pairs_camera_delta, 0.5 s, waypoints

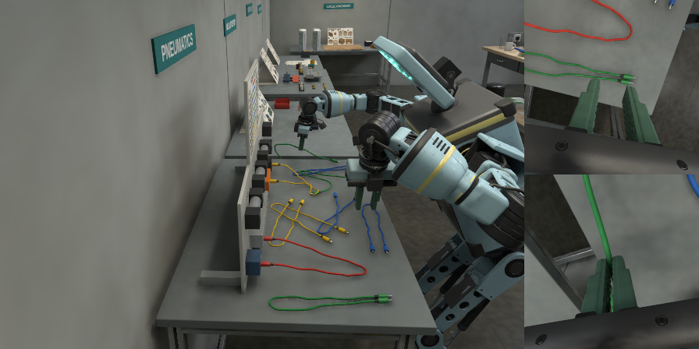R 184 -128 1978, -10 86 50, -19 47 -86, 5. L 251 71 1018, 1 79 62, 100 -1 -2, 26. Base. Camera 761, -2 -91 -40

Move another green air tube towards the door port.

R: position x=-13 y=+52 z=+26 rotation rx=-1.2 ry=+0.6 rz=-1.3 grip=+15 | L: position x=+0 y=+0 z=+0 | base forward=+0 left=+0 turn_left=+0.0
